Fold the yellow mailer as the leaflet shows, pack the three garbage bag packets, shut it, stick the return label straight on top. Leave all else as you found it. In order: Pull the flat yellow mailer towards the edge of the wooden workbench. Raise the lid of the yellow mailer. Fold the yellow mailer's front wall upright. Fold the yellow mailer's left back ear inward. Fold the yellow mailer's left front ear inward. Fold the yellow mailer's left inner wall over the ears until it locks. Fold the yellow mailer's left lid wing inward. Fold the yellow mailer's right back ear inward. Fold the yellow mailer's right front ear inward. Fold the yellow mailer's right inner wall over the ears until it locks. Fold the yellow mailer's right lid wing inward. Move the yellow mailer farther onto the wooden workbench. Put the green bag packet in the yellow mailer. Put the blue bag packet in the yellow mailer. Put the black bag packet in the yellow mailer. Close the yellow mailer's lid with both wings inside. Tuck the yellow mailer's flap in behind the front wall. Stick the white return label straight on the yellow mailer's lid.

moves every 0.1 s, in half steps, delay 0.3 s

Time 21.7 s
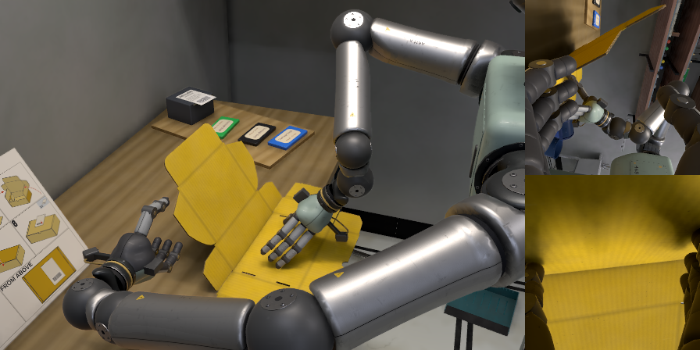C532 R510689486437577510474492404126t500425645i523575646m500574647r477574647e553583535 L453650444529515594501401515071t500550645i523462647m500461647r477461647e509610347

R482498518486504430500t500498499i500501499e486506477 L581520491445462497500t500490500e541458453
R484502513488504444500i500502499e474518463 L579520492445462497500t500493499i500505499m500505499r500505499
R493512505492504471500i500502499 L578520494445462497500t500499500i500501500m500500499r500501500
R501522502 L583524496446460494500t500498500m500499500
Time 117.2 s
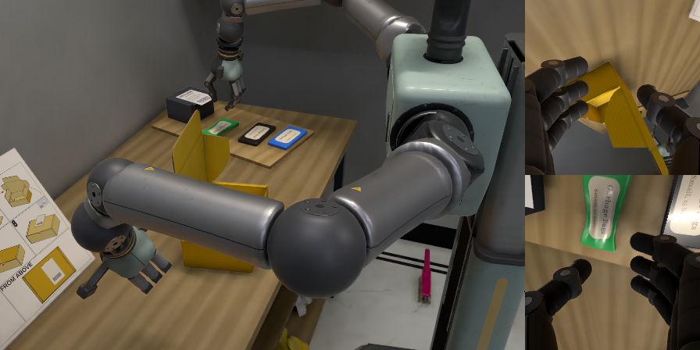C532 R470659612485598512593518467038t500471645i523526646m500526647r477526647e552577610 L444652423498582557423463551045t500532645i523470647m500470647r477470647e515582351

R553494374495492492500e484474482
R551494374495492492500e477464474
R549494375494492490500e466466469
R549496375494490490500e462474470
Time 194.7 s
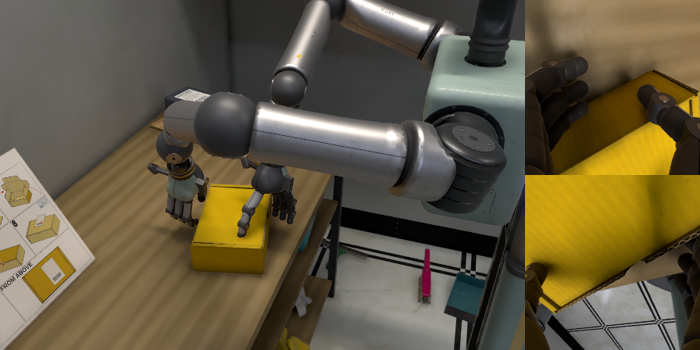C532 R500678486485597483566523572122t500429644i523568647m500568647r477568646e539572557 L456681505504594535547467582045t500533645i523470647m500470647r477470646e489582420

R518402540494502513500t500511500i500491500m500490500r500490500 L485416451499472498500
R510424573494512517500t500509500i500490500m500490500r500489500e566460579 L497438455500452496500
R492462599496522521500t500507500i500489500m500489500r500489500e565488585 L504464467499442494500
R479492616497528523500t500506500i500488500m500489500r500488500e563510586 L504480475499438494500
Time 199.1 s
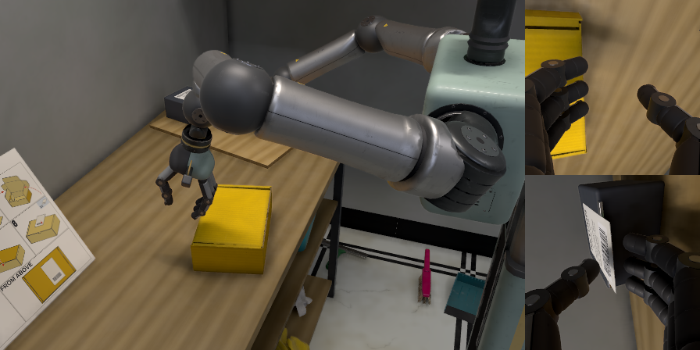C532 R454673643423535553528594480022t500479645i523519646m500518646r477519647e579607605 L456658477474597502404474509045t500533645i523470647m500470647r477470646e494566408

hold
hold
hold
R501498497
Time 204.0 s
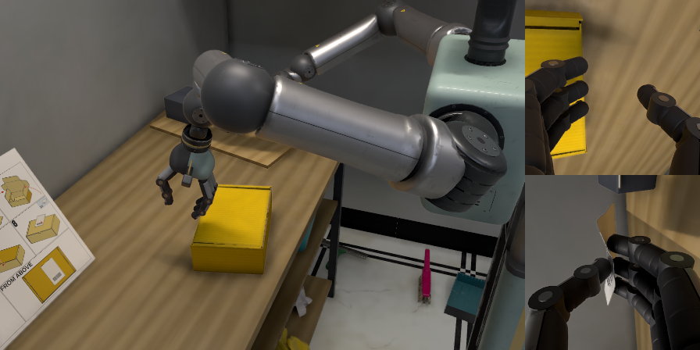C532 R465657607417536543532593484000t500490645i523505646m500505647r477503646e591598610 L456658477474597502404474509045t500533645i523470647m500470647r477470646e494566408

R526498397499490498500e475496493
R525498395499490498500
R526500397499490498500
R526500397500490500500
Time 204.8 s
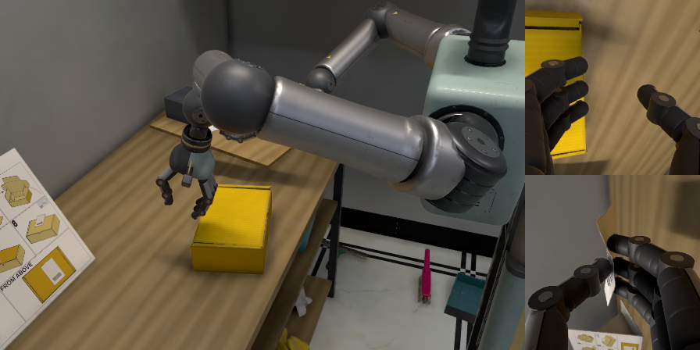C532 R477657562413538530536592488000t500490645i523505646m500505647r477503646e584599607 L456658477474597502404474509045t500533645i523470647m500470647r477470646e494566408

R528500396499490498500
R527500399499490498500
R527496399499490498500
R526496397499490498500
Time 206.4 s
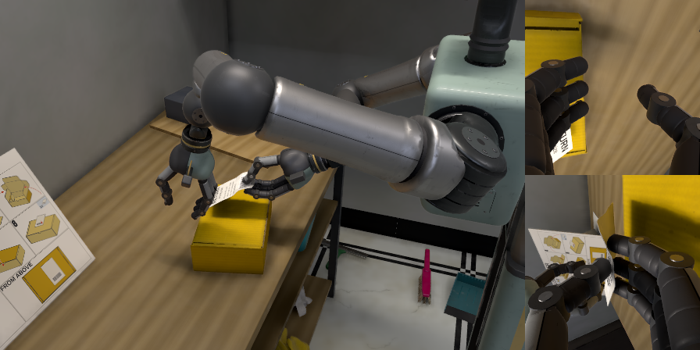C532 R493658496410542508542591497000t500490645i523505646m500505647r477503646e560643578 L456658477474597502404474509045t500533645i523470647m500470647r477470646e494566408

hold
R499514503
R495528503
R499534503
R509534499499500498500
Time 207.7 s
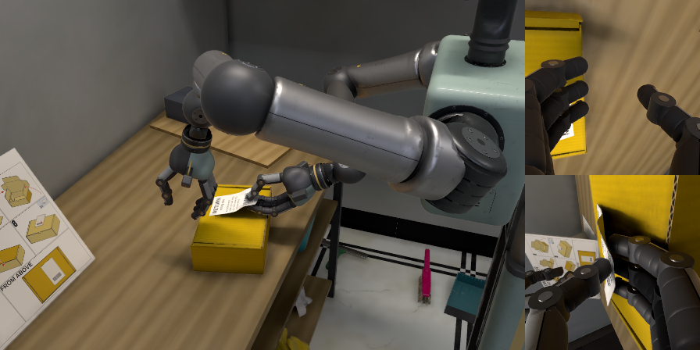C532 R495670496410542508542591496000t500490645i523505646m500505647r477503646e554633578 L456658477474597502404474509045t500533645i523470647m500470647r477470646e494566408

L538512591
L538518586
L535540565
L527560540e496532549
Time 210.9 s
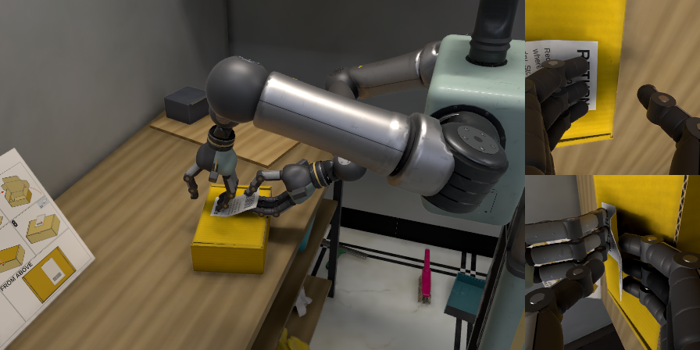C532 R495668496410542508542591496014t500483645i523514646m500515645r477515647e555634578 L466670500475597503404475509045t500533645i523470647m500470647r477470647e493573432

R518500499
R518500499e498496501
R520500498m500499500e498496501
R517498497m500498500e503502501
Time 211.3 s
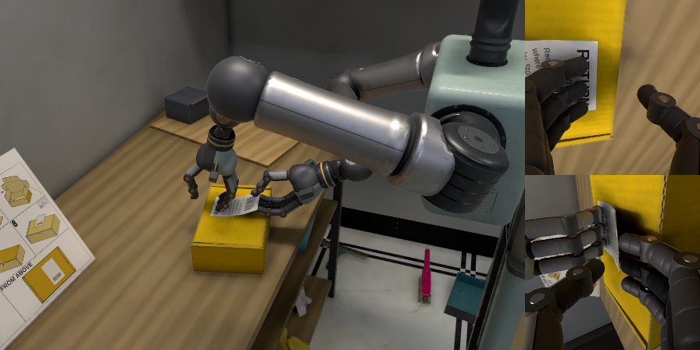C532 R499668496410542508542591496015t500483645i523514646m500516646r477515647e556636578 L466670500475597502404475508046t500533645i523470647m500469647r477469647e493573432

R511500498e503504501
Re501500502
Li500489501
hold
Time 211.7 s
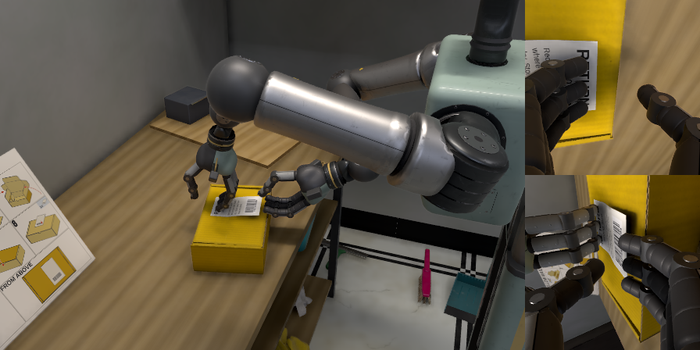C532 R503668496410542508542591496015t500483645i523514646m500516647r477515647e556636578 L466670500475597502404475508046t500533645i523470647m500469646r477469647e493573432

hold
hold
Li500490502m500492502
R500500500
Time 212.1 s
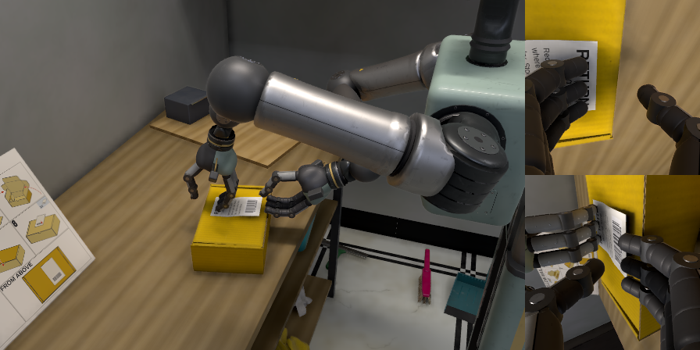C532 R503668496410542508542591496014t500483645i523514646m500515647r477515647e556636578 L466670500475597502404475508046t500533645i523469646m500469646r477469646e493573432

hold
hold
R490488522502486492500
R483476542502474483500
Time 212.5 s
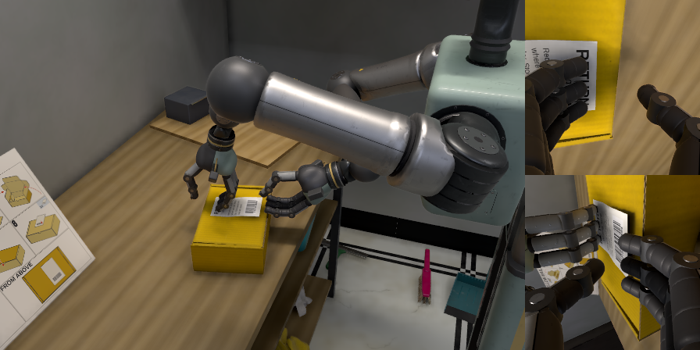C532 R503668496410542508542591496014t500483645i523514646m500515647r477515647e556636578 L466670500475597503404475509046t500533645i523469646m500469646r477469646e493573432

R488480539499478487500
R495492524500486493500 Lm500493502
R493494511502490496500 Lr500494502
R493490495501488497500
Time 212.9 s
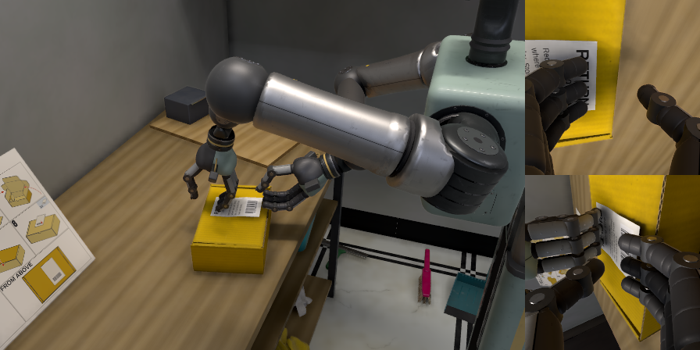C532 R501666500412548500548588501014t500483645i523514646m500515647r477515647e566638587 L466670500475597503404475508046t500533645i523469646m500469646r477469647e493573432

R491484492499486498500e555592452
R494496517500492496500e566606430
R493498527502494496500e556598413
R490494519503492498500e528588392
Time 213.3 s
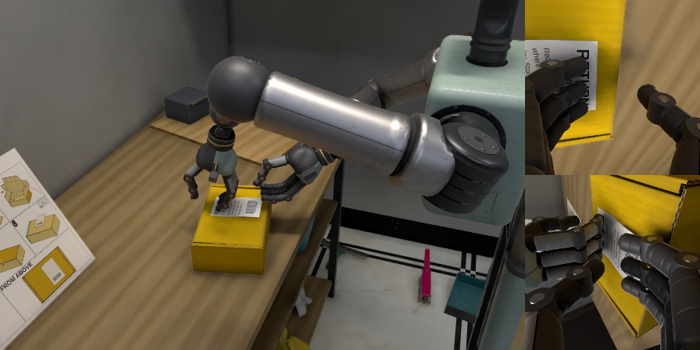C532 R500664502415552492551586507014t500483645i523514646m500515647r477515647e581650588 L466670500475597502404475509046t500533645i523469646m500469646r477469647e493573432

R492496518502494496500e504574375
R496506521500494493500e486528436
R494506522501490490500e462448575
R491506533503488489500e460402636
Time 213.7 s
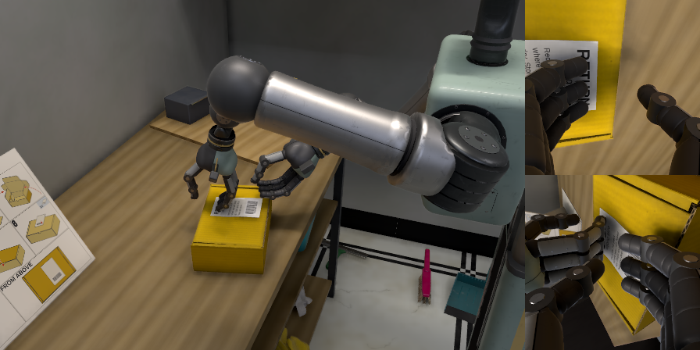C532 R498663506417554486553584511014t500483645i523514646m500515647r477515647e592672568 L466670500475597502404475509045t500533645i523470646m500469647r477470647e493573432

R491506537503488489500e481426596
R491502528501488490500e492458551 Lr500494501
R491498524499486491500e495466535
R494506517500490493500e505472532
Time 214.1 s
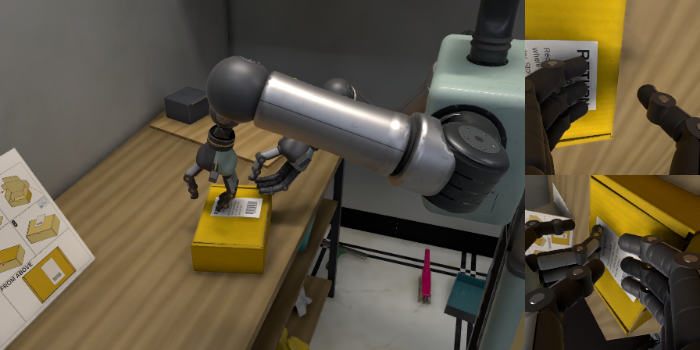C532 R497665511422559481557581516014t500483645i523514646m500515647r477515647e587665575 L466670500475597502404475508046t500533645i523470646m500469647r477470647e493573432

R498520508e518490520
R498528501500498500500 Lm500493502
R499530498e529512502
R500522500e520504507 L513520495500500500500
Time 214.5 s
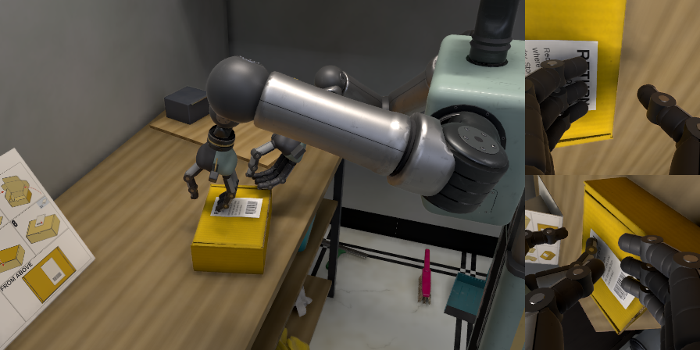C532 R496666516428564474560577521014t500483645i523514646m500515647r477515647e587657584 L466670500475597502404475509046t500533645i523469646m500469647r477470647e493573432

Re513502502 L528520493499500498500
R497514499m500508502r500505501 L540520493500500496500i500489502
Ri500501501m500511503r500507502 L544520493500500496500m500490502r500493501
R497512499m500512503r500509502 L544520493499500494500i500488502
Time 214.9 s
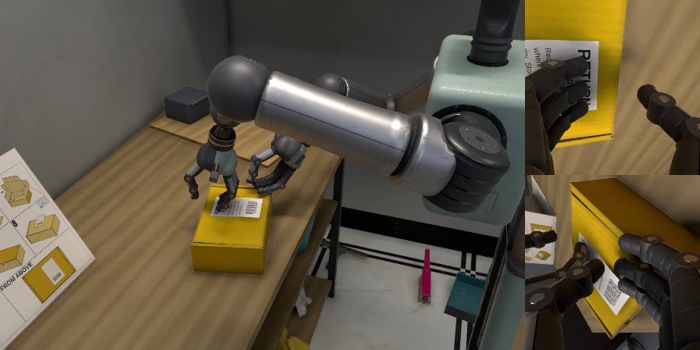C532 R496670516428564474560577521007t500483645i523514646m500508645r477510645e591658586 L467670500475597502404475508044t500533645i523470646m500471647r477470647e493573432

Ri500502501m500514504r500510503 L545520490499500494500
Rm500516504r500511503 L546520492499500494500i500486503m500488502r500492502
Ri500502501m500517505r500511503 L546520492499500494500m500487502
Ri500502501m500518505r500512503 L544520493499502494500i500485502e502498503
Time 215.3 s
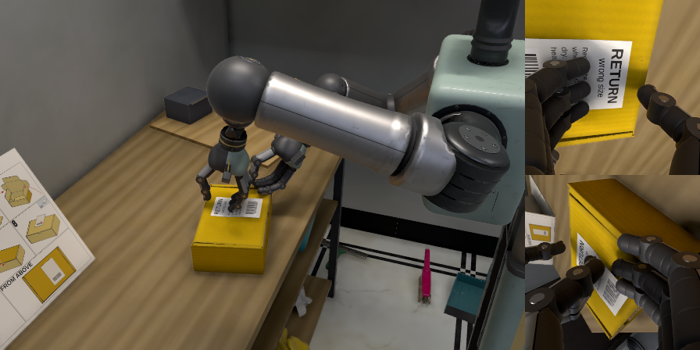C532 R496671516428564474561576521006t500483645i523514646m500507644r477509645e591658586 L475671500478598502403478508043t500532645i523472646m500472647r477471646e492573431

Rm500518505r500512503 L543520491e507486508
Rm500519504r500512503 L534520499498500497500m500488501e506490515
Ri500501500m500519504r500512503 L520518511e504498519
Ri500500499m500519504 L499518514501500502500
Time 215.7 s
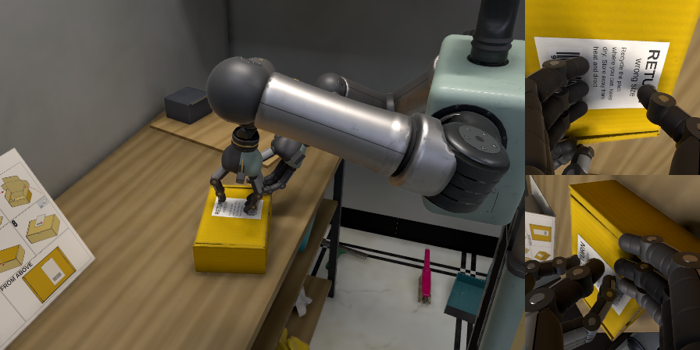C532 R496670516428564474561576521008t500483645i523515647m500510645r477512646e590657586 L484671499483598502402483509045t500533645i523471647m500470647r477469647e493573431

Rm500519504r500511503 L476516511r500494501
Rm500520504 L460516507501500506500i500492501m500495501
Rr500511502 L450516506502498511500i500497501m500500501r500500501
Rm500520503 L446516506503498512500i500505501m500507501r500503500
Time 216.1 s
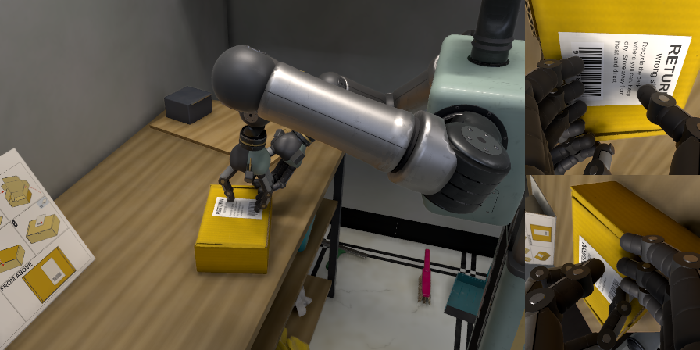C532 R496670517428565474561576521011t500483645i523516647m500512646r477514647e590657586 L487671500485599501402485509050t500532645i523465647m500465647r477467647e494570434

Rm500521503 L446516503503500512500i500513501m500510500r500504499
L444516500503500512500i500519501m500512500r500505499
L442516499504500514500i500522501m500515500r500505499
Rm500522503 L444516500502500515500i500522499m500518499
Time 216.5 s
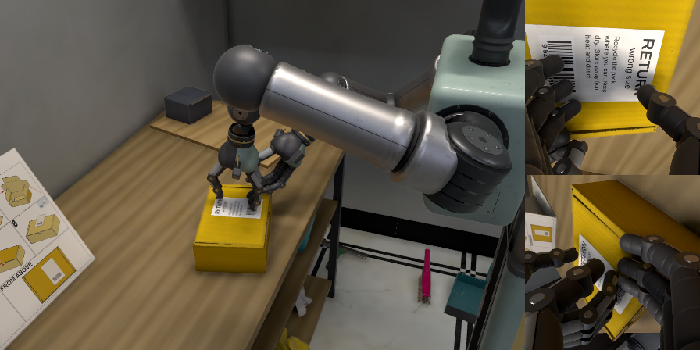C532 R495670517428564474561577521011t500483645i523515646m500512647r477515647e590657586 L480671502483599501402483509058t500532645i523449647m500457648r477463648e494571435

L447516500502500515500i500523499m500508499
Rm500523503 L458514492504500514500i500521499m500501499
Rm500523504 L469516479504500511500i500525499
L475518468i500531498
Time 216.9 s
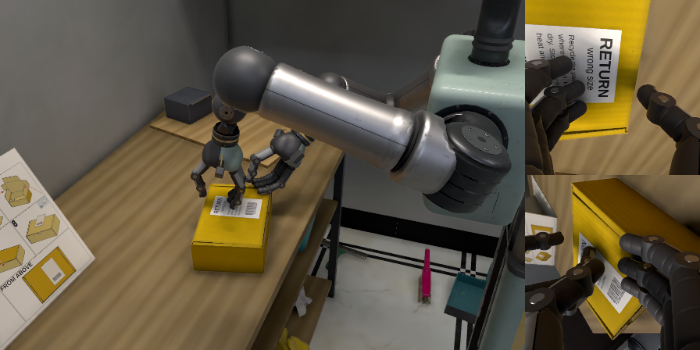C532 R495670517428564474561577521012t500483645i523515646m500513646r477515647e590657586 L471670503480598501402480509048t500532645i523457647m500467648r477468647e494571436

Rm500524504 L489514469i500517498
Rr500511502 L506512471i500496500m500498501
Rm500524503 L525512479498500501500i500488501m500496501r500497501e499496491
L540512486498502497500i500487502m500494502r500494502
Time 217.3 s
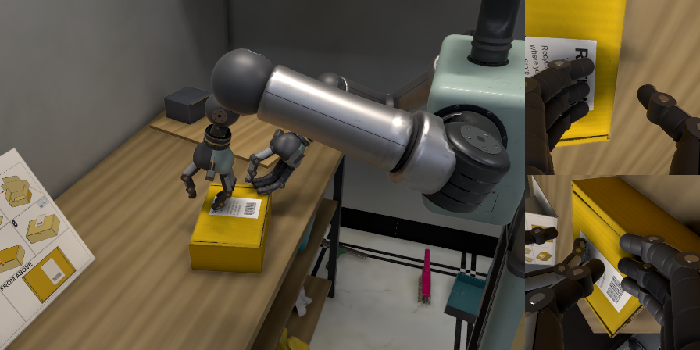C532 R495670517428564474561577521012t500483645i523515646m500513646r477515647e590657586 L464671501476597502403476508043t500532645i523479646m500471646r477471646e493572434

Rm500525503 L548512491497502495500i500490501m500492502r500492502
L548514491497500495500i500490502m500491503r500491503
L549514493499500494500i500490502m500490503r500490503
L549514493499502494500i500489502m500489503r500489503
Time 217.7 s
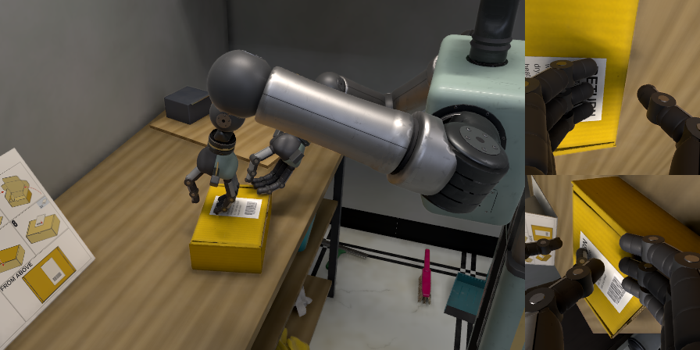C532 R495670517428564474561577521013t500483645i523515646m500514646r477515647e590657586 L468671497476597503403476508040t500532645i523477645m500475645r477475645e493570430

Rr500509501 L548516491499502494500i500489502m500489503r500489502
L551516492499500494500m500488502r500489502
Rr500508501 L551518492496500493500i500490502m500488502r500489502
Rm500524504r500508502 L537518492497500495500m500488502r500489502
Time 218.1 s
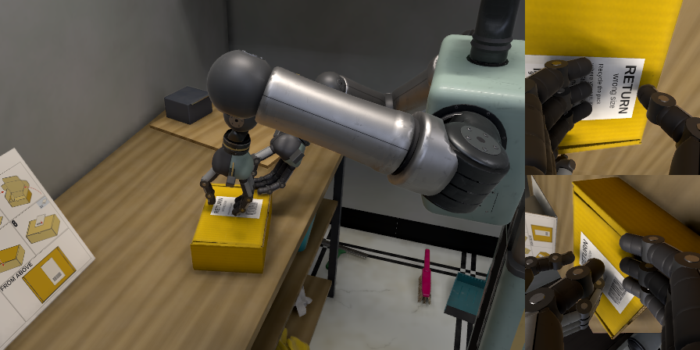C532 R495670517428564474561576521013t500483645i523515646m500514647r477516647e590657586 L478671497480598503402480508042t500532645i523473646m500473646r477473646e493570429

Lm500488502
Li500491502
Rr500507502 Lm500488502r500489502
Rt500499500i500501500m500525503r500508502 L506516494r500489501
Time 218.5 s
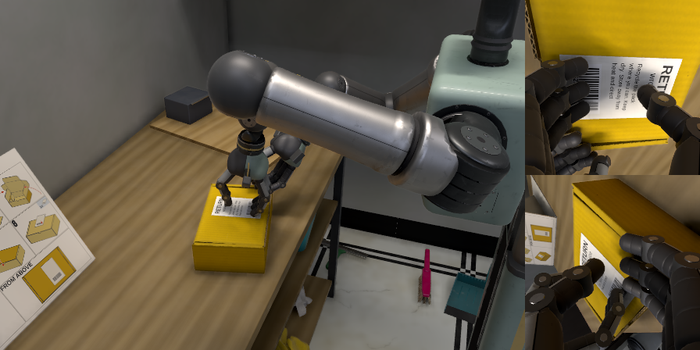C532 R495670517428565474561576521013t500483645i523515646m500514647r477516646e590657586 L487672496484599502402484508044t500532645i523470646m500471646r477471646e493570429

R500494507502502499500t500495500i500504500m500529502r500511501 L504488484t500504500i500487501m500484501r500485501e505484488
R499454526501506495500t500492500i500508500m500533501r500516501 L501442465499502503500t500507500i500483500m500480500r500481500e512456461
R500434548503512489500t500489500i500510500m500534498r500513499e442402547 L489422441501500506500t500510500i500489499m500487499r500490499e512450433
R503442565505518485500t500488500i500511500m500510497r500506498e457360569 L488440419500500507500t500510500i500497499m500498499r500498499e512462417
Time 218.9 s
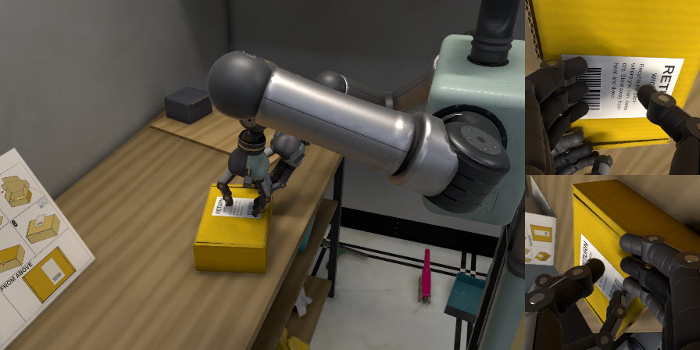C532 R495670517428565474561576521014t500483645i523516646m500515647r477517647e590657586 L487671496485599502402485508045t500532645i523469646m500470647r477470647e493570429

R503456577505522481500t500488500i500512500m500494498r500504499e480350569 L486462407500500507500i500502500m500504500r500503500e520460415
R502462587506524478500t500488500i500512500r500506499e494352554 L482470397500500507500m500505500r500503500e526464404
R498462593505526476500t500490500i500509500r500506500e502358540 L478468390501500506500i500502500e527480390
R499472567503518482500i500506500e505404520 L477470384501500506500e531498381
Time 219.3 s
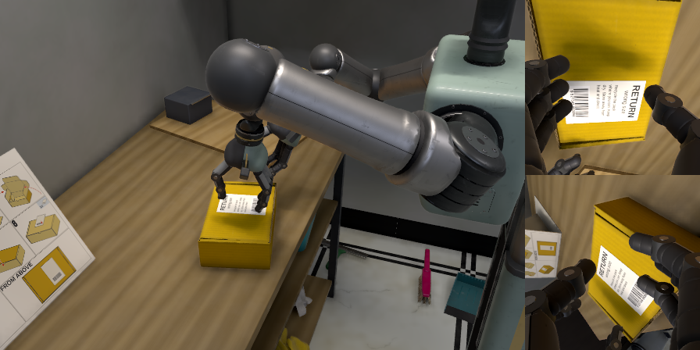C532 R495660527432571481569570518057t500474645i523525646m500548647r477531647e579637595 L485660484482598502402482509071t500540645i523454647m500452647r477454647e496562415

R500486528502508492500e501462506 L477468380500500507500e539508379
L485478414500500507500e530510416
L495490464
L500498496
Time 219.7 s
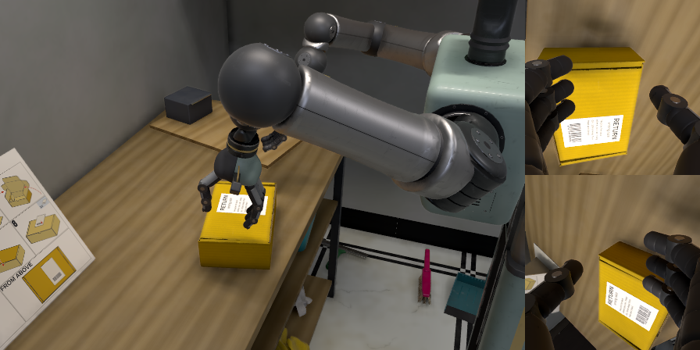C532 R495653545442581494581558507059t500462645i523537646m500539646r477537646e579609604 L481653461477597503403477509070t500544645i523457647m500456647r477456647e502556391

hold
hold
hold
hold
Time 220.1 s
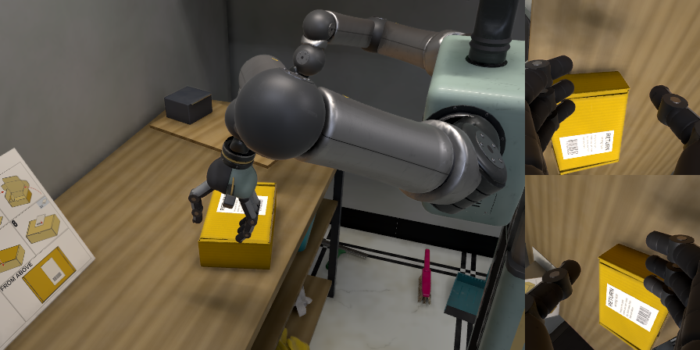C532 R495652545443582495582557507060t500461645i523538646m500538647r477537646e579608604 L479650449474596503404474509070t500544645i523457647m500457647r477456647e507558379

R504498495 L504498500
L504498500
hold
hold
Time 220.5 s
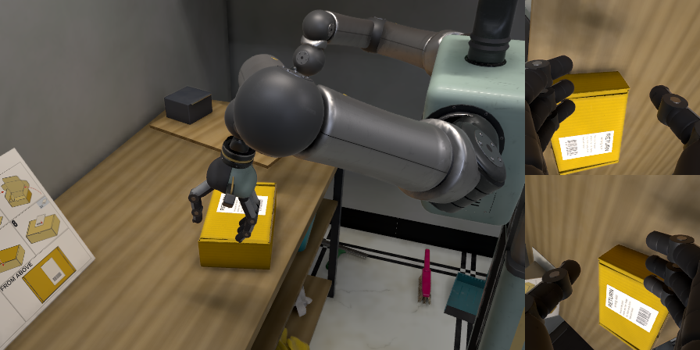C532 R495653546443582495582557507060t500461645i523538646m500538647r477537646e579608604 L479650450474597502404474509070t500544645i523457647m500457647r477456647e506558379

hold
hold
hold
hold
